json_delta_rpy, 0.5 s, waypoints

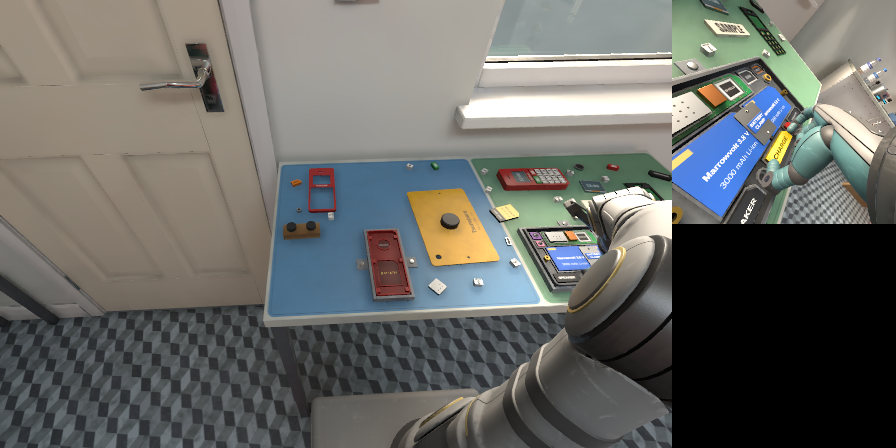R 324 -361 812, 0 0 -100, 2 -100 0, 30, tips 13 10 91, 13 68 91, 6 38 53. Base. Head -3 48. Camera 18 154 1326, 67 -4 -74, -5 -100 0

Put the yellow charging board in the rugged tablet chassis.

{"arm": {"position": {"x": 3.4, "y": 0.9, "z": -0.7}, "rotation": {"roll": 0.0, "pitch": 0.0, "yaw": -0.1}, "grip": 0.19, "thumb": {"thumb_x": -0.4, "thumb_y": 4.4, "thumb_z": -0.8}, "index": {"index_x": 1.0, "index_y": -4.8, "index_z": -1.0}, "middle": {"middle_x": 0.0, "middle_y": 0.0, "middle_z": -0.1}}, "base": {"forward": 0.0, "left": 0.1, "turn_left": 0.0}, "head": {"pan": -0.2, "tilt": 0.0}}
